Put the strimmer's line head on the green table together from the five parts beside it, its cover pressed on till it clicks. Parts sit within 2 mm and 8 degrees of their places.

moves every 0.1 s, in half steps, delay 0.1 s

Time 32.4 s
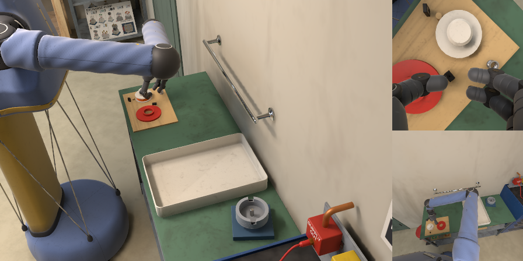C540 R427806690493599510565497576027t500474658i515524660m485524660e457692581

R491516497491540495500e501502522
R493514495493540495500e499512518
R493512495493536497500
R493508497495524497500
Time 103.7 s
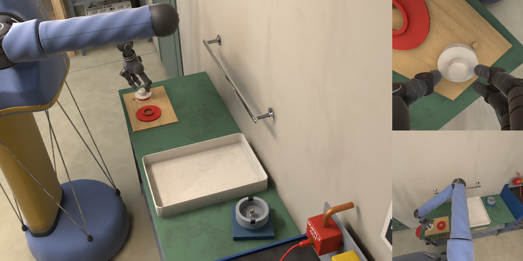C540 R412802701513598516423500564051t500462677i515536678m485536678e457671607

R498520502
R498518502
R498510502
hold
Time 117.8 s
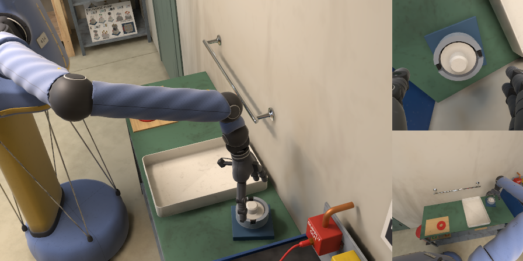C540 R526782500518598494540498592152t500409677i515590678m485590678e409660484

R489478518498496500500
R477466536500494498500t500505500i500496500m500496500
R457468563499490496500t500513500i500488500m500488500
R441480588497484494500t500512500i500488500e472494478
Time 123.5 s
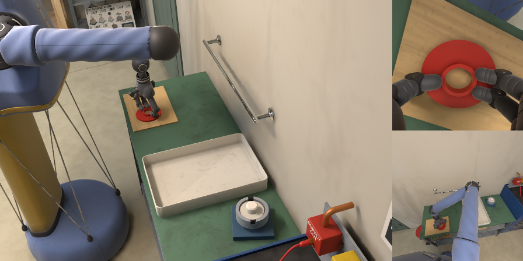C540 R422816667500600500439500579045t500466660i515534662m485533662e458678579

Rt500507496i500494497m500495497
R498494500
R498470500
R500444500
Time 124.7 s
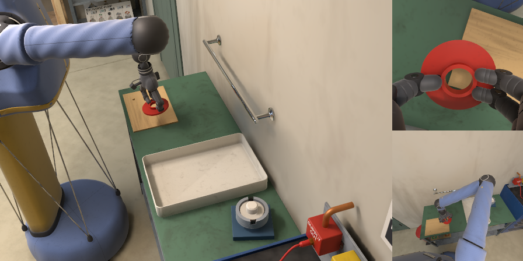C540 R436791644511599500452505587045t500466659i515533660m485533660e451656552

R563470399501520484500e449476382
R563470397502518486500e443484381
R562472393502518486500e437490380
R564474395502520488500e433494383
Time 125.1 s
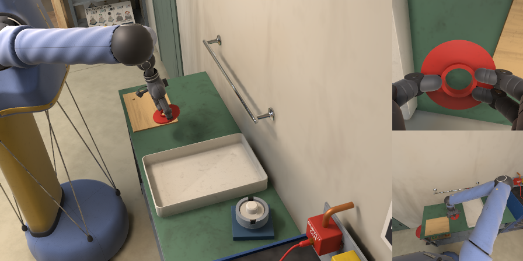C540 R450786622521598499465508593045t500466659i515533660m485533660e441651528

R565478397504520489500e428502390
R566476394505520491500e422504391
R564480395503518493500e423510399
R564482395503518495500e425512409
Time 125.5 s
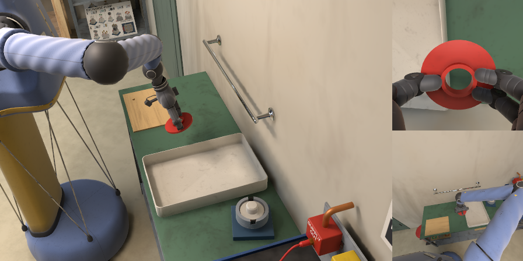C540 R464781600528596499479507598045t500466659i515533660m485533660e426650505

R566484394504520497500e431512424
R568486394504520499500e435512431
R566488394506520501500e440516441
R568490394505520503500e450514451
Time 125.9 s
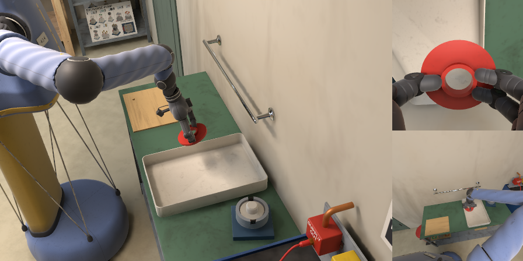C540 R480778575528596499494503600045t500466659i515533660m485533660e409652486

R568492392505520505500e460510464
R568494394503518508500
R568494392504518510500
R568496394504520512500
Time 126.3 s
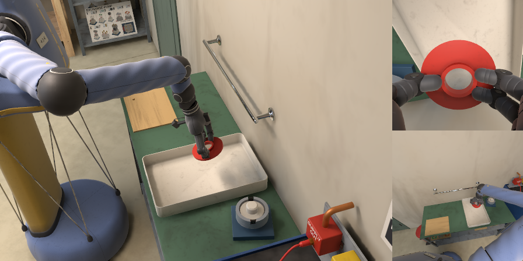C540 R494778552523597499508499600045t500466659i515533660m485533660e403654481

R568500392504520512500e511504508
R568502394502520512500
R568500394500520514500m500496499
R568500394500520514500
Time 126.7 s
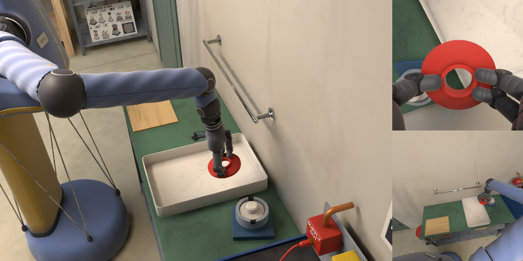C540 R509778529513599500522497597045t500466659i515533660m485533660e407655484

R568502394500520514500e556514548
R565506399500520512500e566516558
R554520419498516510500
R539538441497512507500
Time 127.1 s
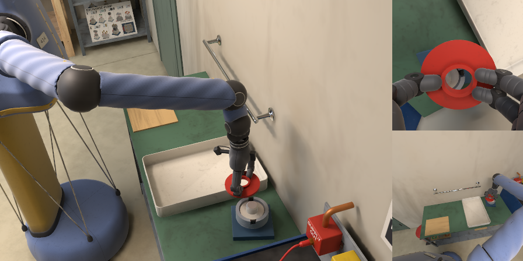C540 R523780507502600501536499593045t500466659i515534660m485533660e418658494

R519550469497506505500
R506550487
R498530500
hold
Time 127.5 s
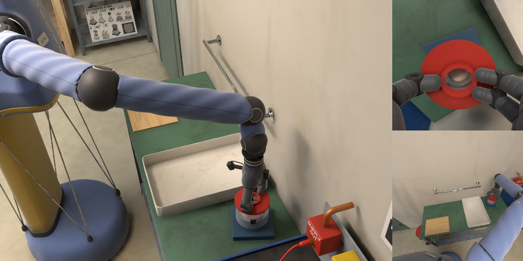C540 R527791500499600500539501592045t500466659i515534660m485533660e423665498

hold
hold
R498508502
R500520502
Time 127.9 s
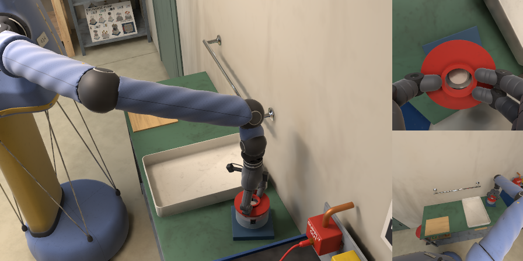C540 R526791501499600499539501592045t500466659i515534660m485533660e423664498

R498524500502500500500
R498520502
R496514501
R498508502
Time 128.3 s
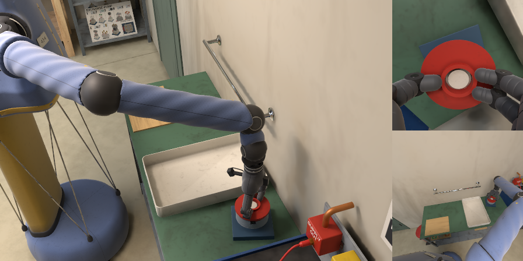C540 R527796501499600500539500592045t500466659i515534660m485533660e424668499

R496504503e507530509
R496504503e507532507
R496504501
hold
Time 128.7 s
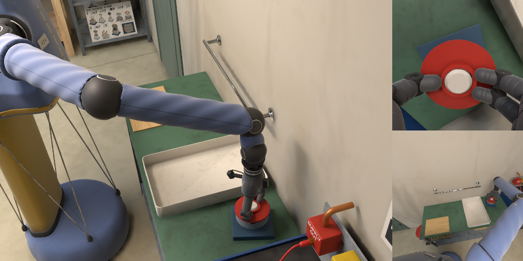C540 R527798501499600500539500592045t500466659i515533660m485533660e424671498

hold
hold
R498504502
R498510502
R498516502
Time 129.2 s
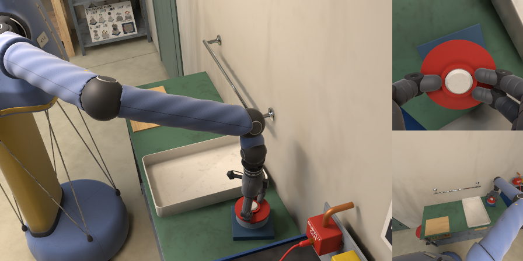C540 R527798501499600500539500592045t500466658i515533660m485533659e424672498

R498520502
R498524502
R496528501
hold
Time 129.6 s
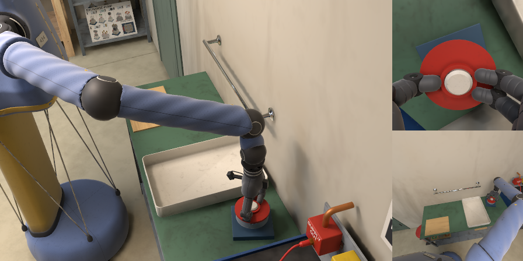C540 R527799501500600500539500592045t500465657i515533658m485532658e424672499

R498522500
R498516500
R498506500
R498498500
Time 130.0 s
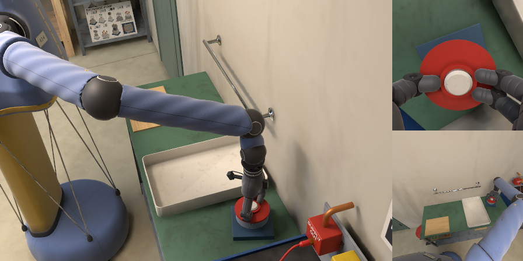C540 R527799501500600500539500592045t500465657i515533658m485532658e424672499

R498490500
R498490502m500495499
hold
hold
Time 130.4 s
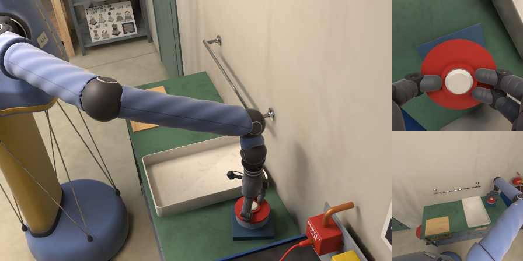C540 R527799501499600500539500592045t500466658i515534660m485533659e424672498

Rt500503499i500497499m500497499
Rt500500499i500500499m500500501
Rt500499500i500502502m500502501
Rt500498500i500503504m500503503
hold
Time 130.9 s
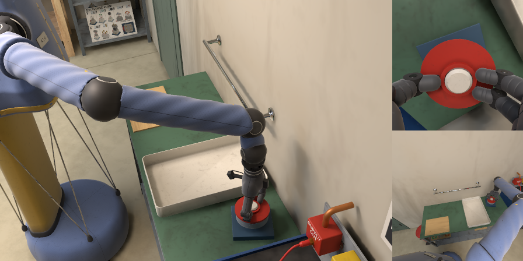C540 R527798501499600500539500592049t500464658i515536662m485534661e424671498

R496496503m500501501
Ri500502502
Ri500502502
hold
R496486503i500503502
R496466503
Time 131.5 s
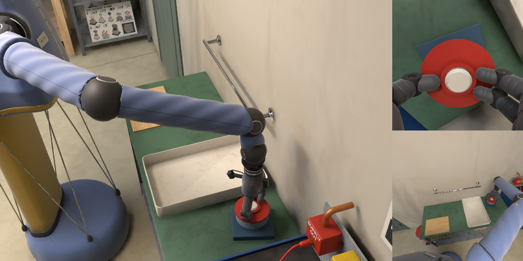C540 R527798501499600500539500592050t500463658i515535663m485535662e424671498

R494440503497500496500t500499502i500501500
R487420506496500490500i500499498e471462472
R475414510493500483500t500496509i500507510m500509513e446452450
R468416513488500476500t500489516i500507512m500509514
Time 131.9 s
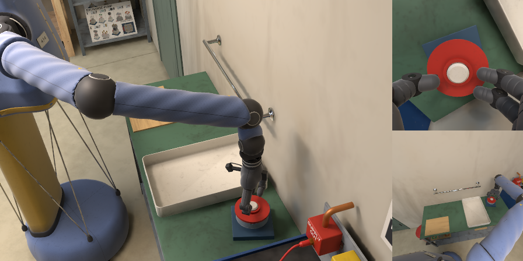C540 R525786501504600498539500592052t500462660i515537664m485536662e415662490

R466424515487500472500t500490514
R470438515490500475500i500504505m500505505
R480460511495500483500m500503503
R491482507
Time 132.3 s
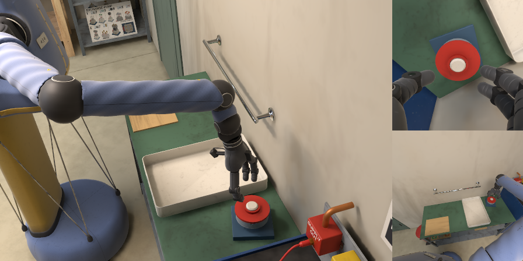C540 R520771504522597490539500592073t500451676i515547677m485547677e400657478

R499494504500500498500
hold
hold
hold
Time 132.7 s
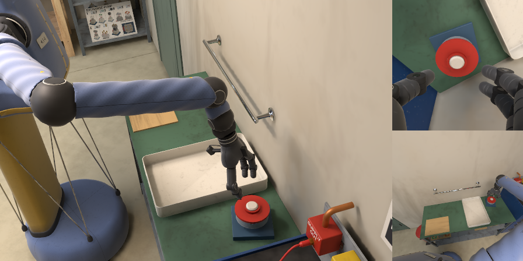C540 R520771504524597490539500592074t500451676i515548678m485548678e400657477

Rt500499500
hold
hold
hold
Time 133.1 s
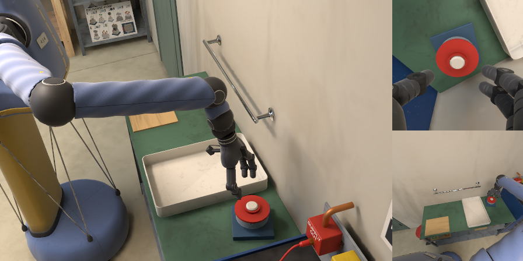C540 R519771504524597490539500592075t500450676i515548678m485548678e399657477

hold
hold
hold
hold
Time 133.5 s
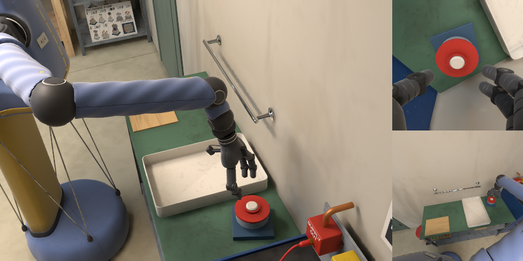C540 R520771504524597490539500592075t500450676i515548678m485548678e399657477

hold
hold
hold
hold
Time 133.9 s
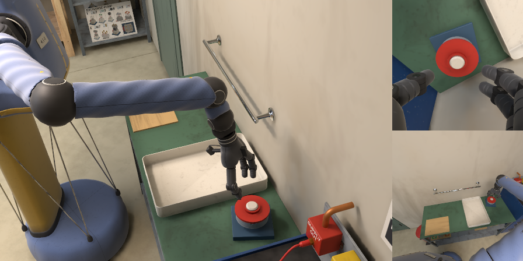C540 R520771504524597490539500592075t500450676i515548678m485548678e399657477

done
